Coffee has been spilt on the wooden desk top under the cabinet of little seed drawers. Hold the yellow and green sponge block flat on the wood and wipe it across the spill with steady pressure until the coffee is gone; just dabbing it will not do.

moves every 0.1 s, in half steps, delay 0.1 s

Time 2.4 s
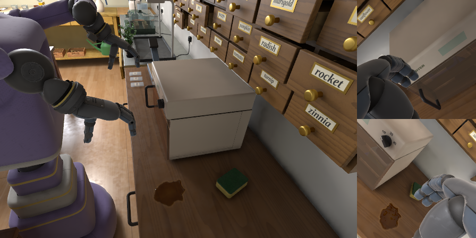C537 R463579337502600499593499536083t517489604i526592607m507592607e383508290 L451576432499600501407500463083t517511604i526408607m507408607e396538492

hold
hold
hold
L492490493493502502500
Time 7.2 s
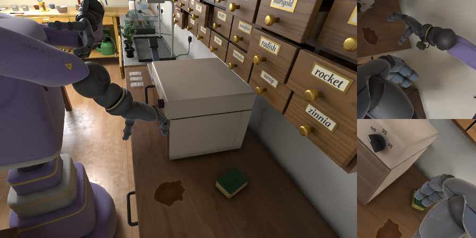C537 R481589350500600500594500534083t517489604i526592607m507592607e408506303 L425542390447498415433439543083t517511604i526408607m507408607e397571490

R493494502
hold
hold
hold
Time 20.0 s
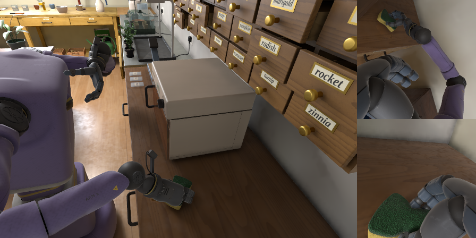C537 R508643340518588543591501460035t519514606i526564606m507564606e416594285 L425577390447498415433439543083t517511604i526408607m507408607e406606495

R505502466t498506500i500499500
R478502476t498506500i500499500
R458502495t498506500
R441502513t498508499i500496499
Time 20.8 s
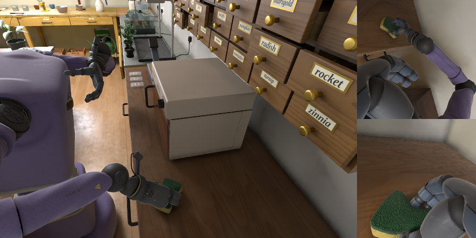C537 R495643339519588543591500459036t518516606i526567607m507567607e409585283 L425577390447498415433439543083t517511604i526408607m507408607e406606495

R441502525t499507499i500493499m500496500
R458502520t499504500i500495500
R473502512t499502500i500496500m500497500
Rt499502500m500497500
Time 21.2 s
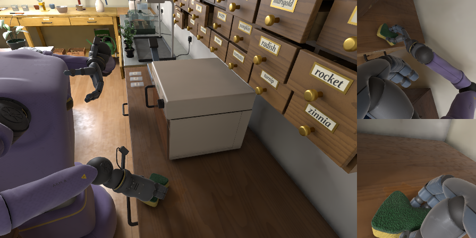C537 R485643343520588543591499459035t518516606i526567607m507567607e406581282 L425577390447498415433439543083t517511604i526408607m507408607e406606495

Rt499502499i500496499
R494502504m500497499
Ri500496499
Rt500506499i500495499
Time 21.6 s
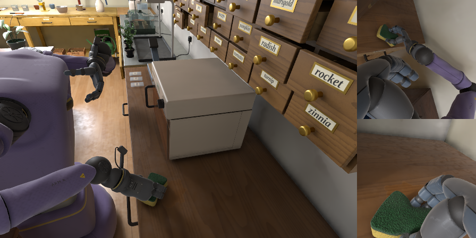C537 R484643344520588543591500459039t517513605i526568607m507568607e405581281 L425577390447498415433439543083t517511604i526408607m507408607e406606495

Rt500510499i500492499m500494499
R495496503t500514498i500489498m500493499
R495486503t500515498i500488498m500492499
R497468503500502500500t500513498i500490498
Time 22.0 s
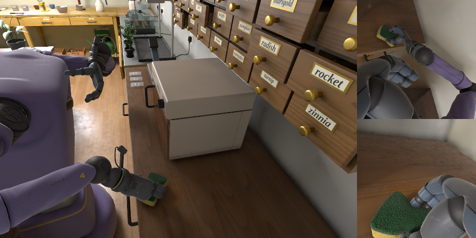C537 R484642344519588543591500459035t517516605i526567607m507567607e405580281 L425577390447498415433439543083t517511604i526408607m507408607e406606495

R499446502500506500500t500509499i500493499m500496500
R508444502500510500500t500506499i500495499
R523460505500510500500t500504499i500496499m500498499
R550480508500512500500i500497499m500498499
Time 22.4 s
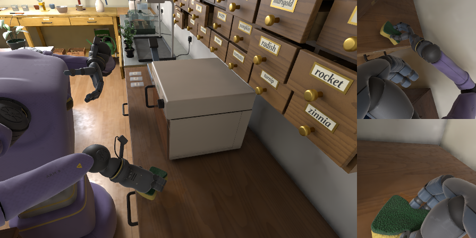C537 R485633344521588542589500454033t517517605i526565607m507565607e404579281 L424577390447498415433439543083t517511604i526408607m507408607e406606495

R575492507500514500500t500504500
R591496510500516500500t500504500i500497500m500498500
R597498512500518500500i500497500
R601498514498518499500m500498500
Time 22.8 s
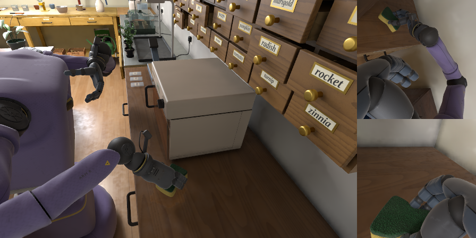C537 R503631346525588539583501445038t516513606i526566607m507566607e417593286 L425577390447498415433439543083t517511604i526408607m507408607e406606495

R603498512499518497500t500506500e582568573
R601498512501518498500i500497499e576548577
R601496512501518498500t500506499e575534585
R599498513498518499500
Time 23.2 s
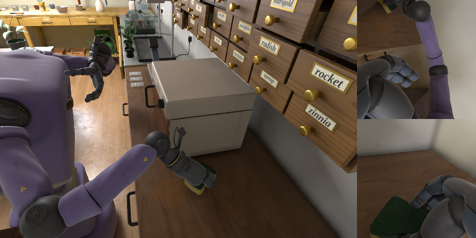C537 R527632349530588536575501434040t516512606i526567607m507567607e434608300 L425577390447498415433439543083t517511604i526408607m507408607e406606495

R599496513499518497500t501509499i500495499m500496499
R585500511499516497500t501512499i500493499m500495499
R563504506499514497500t501513498i500492498m500494499
R537516503499512497500m500495499 L496498501
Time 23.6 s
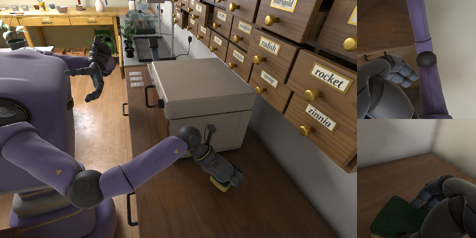C537 R547632351534589532566501425037t517514606i526566607m507566607e448611320 L425577390447498415433439543083t517511604i526408607m507408607e406606495

R516532501499512497500t500509499i500494499m500496499
R502536501499510497500t500506499i500496499m500497499
R498528499t500505500i500497500m500498500
R496516501t500504500
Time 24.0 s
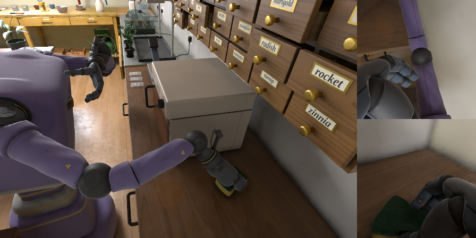C537 R551639351537588529561500420035t517515606i526565607m507565607e450612328 L425577390447498415433439543083t517511604i526408607m507408607e406606495

Ri500497500m500498500
Rt500505499i500497499
R497500501
Ri500497499
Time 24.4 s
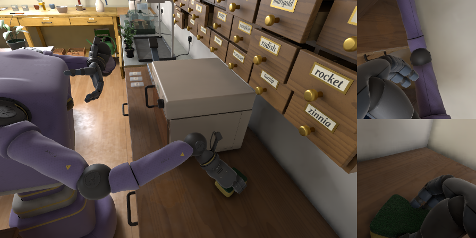C537 R551641351538588529560500420039t517512606i526567607m507567607e450613328 L425577390447498415433439543083t517511604i526408607m507408607e406606495

Rt500503500i500499500m500499500
R497494501t499493501i500510501m500510501
R497492501t500481499i500521500m500521500
R497490501t500480498i500522499m500522499
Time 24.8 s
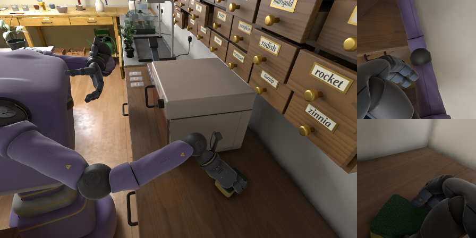C537 R551640351537588529560500420050t517507606i526573608m507573608e450613328 L425577390447498415433439543083t517511604i526408607m507408607e406606495

R496486499t500482496i500517498m500518498
R492478498t500491498i500508499m500508499
R489466494
R485452489t500500501
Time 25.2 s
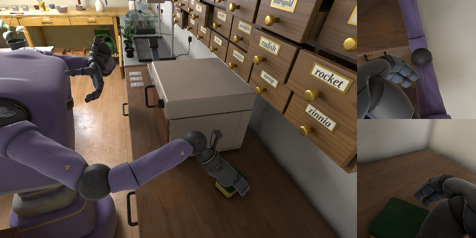C537 R551638351537588528560500420083t517488603i526592606m507592606e450613327 L425577390447498415433439543083t517511604i526408607m507408607e406606495

R483438480
R485430474e500468481
R489430461
R496438442
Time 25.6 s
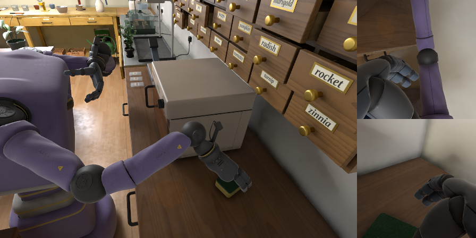C537 R548625346538588528560500420083t517488604i526592606m507592606e449608323 L425577390447498415433439543083t517511604i526408607m507408607e406606495

R502450435
R505460439
R502472454
R499480470
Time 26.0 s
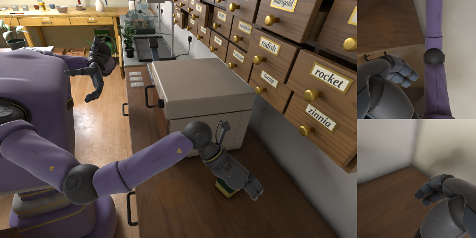C537 R549615332537588529560500420083t517489604i526592606m507592606e448602318 L425577390447498415433439543083t517511604i526408607m507408607e406606495

R499488485
hold
R497496501
hold
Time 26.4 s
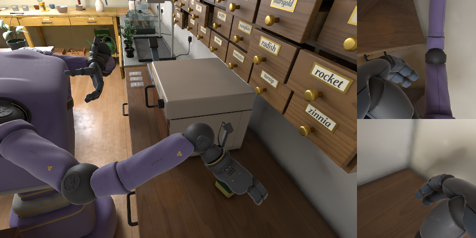C537 R550614329537588528560500420083t517489604i526592606m507592606e448601318 L425577390447498415433439543083t517511604i526408607m507408607e406606495

hold
hold
hold
hold
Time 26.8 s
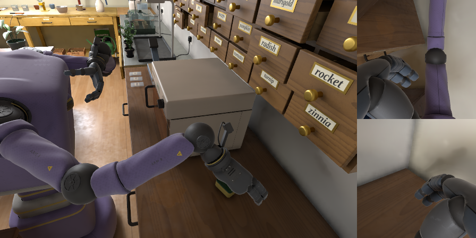C537 R550614329537588528560500420083t517489604i526592606m507592606e448601318 L425577390447498415433439543083t517511604i526408607m507408607e406606495

hold
hold
hold
hold
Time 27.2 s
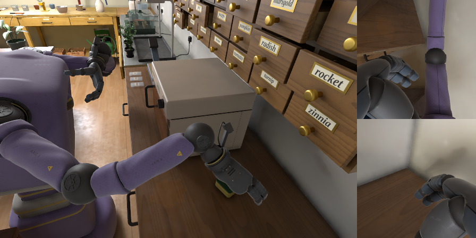C537 R550614329537588528560500420083t517489604i526592606m507592606e448601318 L425577390447498415433439543083t517511604i526408607m507408607e406606495

hold
hold
hold
hold
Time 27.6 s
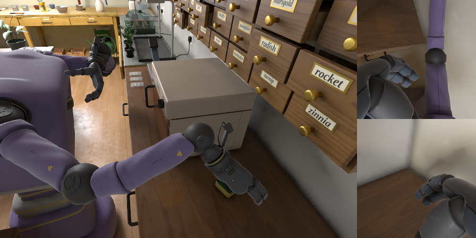C537 R550614329537588528560500420083t517489604i526592606m507592606e448601318 L425577390447498415433439543083t517511604i526408607m507408607e406606495

hold
hold
hold
hold
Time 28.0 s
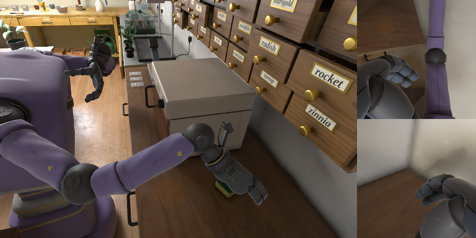C537 R550614329537588528560500420083t517489604i526592606m507592606e448601318 L425577390447498415433439543083t517511604i526408607m507408607e406606495

done
